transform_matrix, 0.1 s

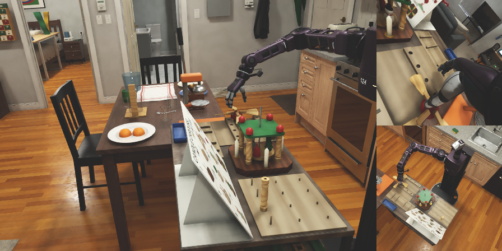R 469 -406 127, -9 0 -100, 91 40 -9, 75, tips 12 -5 104, 20 83 105, 5 83 105, -9 34 55, -18 33 50. Base. Camera 800 914 617, -6 -91 -40, -99 9 -5
matrix: -0.403 0.911 -0.092 0.469 0.914 0.405 -0.004 -0.406 0.034 -0.085 -0.996 0.127; gripper: 0.075; thumb: 0.012 -0.005 0.104; index: 0.020 0.083 0.105; middle: 0.005 0.083 0.105; ring: -0.009 0.034 0.055; little: -0.018 0.033 0.050
base: 0.000 0.000 0.000

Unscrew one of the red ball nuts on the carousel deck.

matrix: -0.129 0.979 -0.158 0.478 0.991 0.134 0.018 -0.360 0.039 -0.154 -0.987 0.157; index: 0.020 0.084 0.105
